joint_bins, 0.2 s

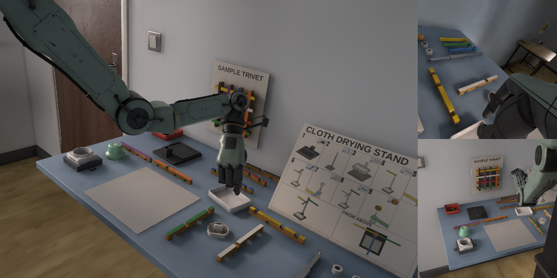R joints 19 33 62 -33 -114 132, 564 -292 884, 10 -14 -99, -91 -41 -3, 4, tips 19 39 148, 21 73 150, 8 52 89, -13 48 80. Torso joints 723. Base. Camera -203 -728 1421, 74 54 -40, 62 -78 9

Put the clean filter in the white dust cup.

128 126 134 128 126 126 9 128 128 128 128 128 128 128 128 128 128 128 128 128 118 128 128
